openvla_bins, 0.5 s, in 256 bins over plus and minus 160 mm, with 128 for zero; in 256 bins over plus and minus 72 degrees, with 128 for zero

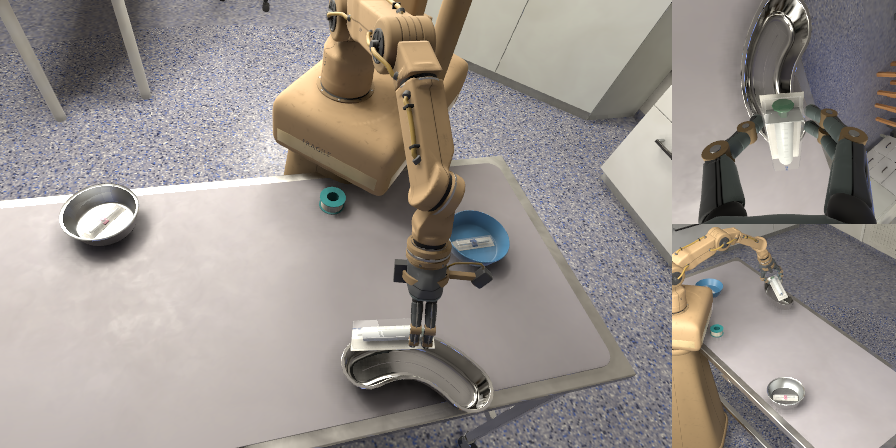R 126 157 652, -1 88 48, -11 48 -87, 40, tips 0 -27 122, 10 27 123, -10 27 123. Camera 1529, 11 -59 -80

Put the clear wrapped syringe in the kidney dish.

140 140 125 127 120 116 61 128 128 128 128 128 128 128 128 128
